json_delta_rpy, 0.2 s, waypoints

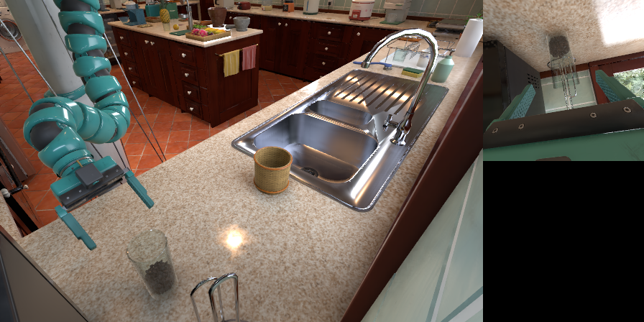R 344 -770 1023, 63 -53 -57, 65 76 0, 110. Camera 562 -1084 1397, 3 79 -61, 100 -5 -1

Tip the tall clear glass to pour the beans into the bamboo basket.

{"arm": {"position": {"x": 17.0, "y": -17.1, "z": -17.2}}}
